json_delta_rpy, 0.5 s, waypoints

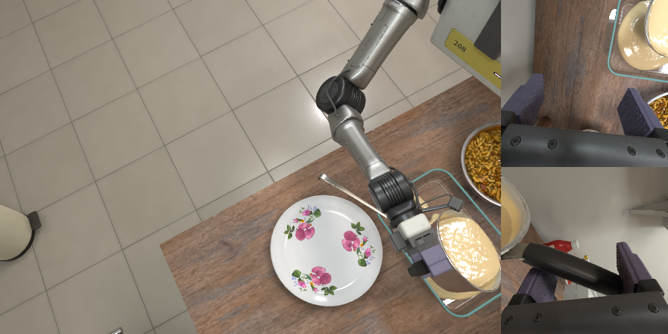R 542 263 293, 27 96 -5, 9 2 100, 74. L 305 489 283, 37 6 -93, -19 -97 -14, 94. Camera 818 185 1178, -14 -35 -93, -78 62 -11

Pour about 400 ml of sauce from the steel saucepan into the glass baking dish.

{"right": {"position": {"x": 41.8, "y": -11.3, "z": -50.0}, "rotation": {"roll": 5.4, "pitch": 17.8, "yaw": 0.8}, "grip": 0.77}, "left": {"position": {"x": 0.6, "y": 0.6, "z": 0.6}, "rotation": {"roll": 0.0, "pitch": 0.0, "yaw": 0.1}}}
